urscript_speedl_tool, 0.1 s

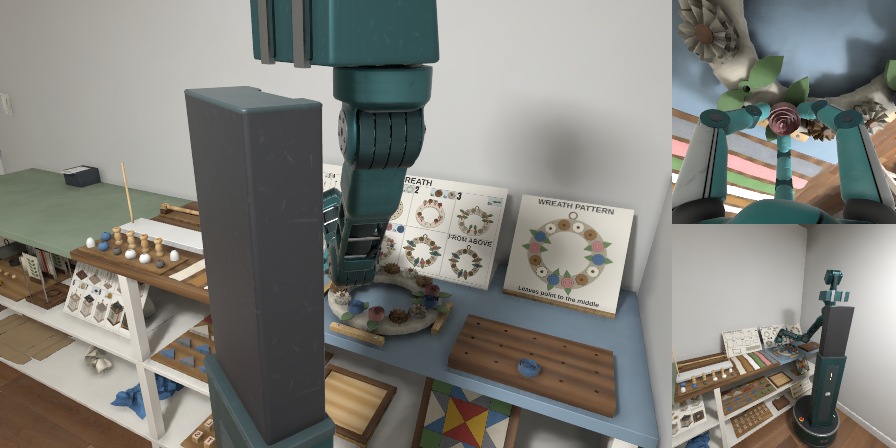R 23 613 1136, 0 100 0, -52 0 -86, 38, tips 0 -27 151, 23 13 152, -24 14 151. Base. Camera 1535, 0 38 93, 100 0 0

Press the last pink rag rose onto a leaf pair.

speedl(in_tool([-0.001, 0.005, -0.006, 0.00, 0.00, 0.00]), a=5)
rq_move(216)
set_thumb([0.000, 0.000, 0.000])
set_index([0.000, 0.000, 0.000])
set_middle([0.000, 0.000, 0.000])
set_base([0.000, 0.000, 0.00])
